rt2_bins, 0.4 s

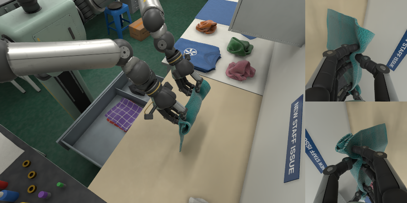R 757 -52 1069, 68 6 -73, -74 7 -67, 3, tips 0 -6 143, 23 0 143, 0 14 148, -23 5 146. L 755 96 1066, 67 -6 -74, 74 6 67, 2, tips 0 6 142, 23 -4 144, 0 -14 147, -23 -7 145. Base. Camera 833 -357 1592, -32 49 -81, 87 49 -4

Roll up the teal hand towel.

0 117 124 106 127 134 128 255 128 128 128 128 128 128 128 128 128 128 128 128 116 124 107 127 134 127 255 128 128 128 128 128 128 128 128 128 128 128 128 128 128 128
